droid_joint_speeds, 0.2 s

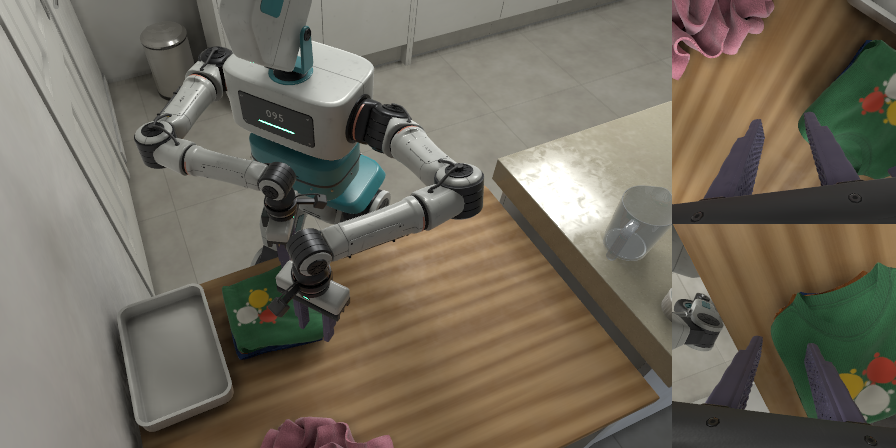R joints 93 -9 -87 89 -87 92 -14, 328 130 914, 0 0 -100, 93 38 0, 49. L joints 118 51 -111 90 -72 91 35, 493 310 991, 0 0 -100, -1 -100 0, 46. Torso joints 318. Base. Camera 907 613 1952, -54 -33 -78, -50 87 -2

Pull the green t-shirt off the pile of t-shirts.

[-0.05, -0.02, -0.04, 0.02, -0.04, -0.03, -0.62, 0.62, 0.01, 0.15, 0.03, 0.11, -0.04, 0.05, -0.39, 0.64, 0.000, 0.000, 0.000, 0.00]
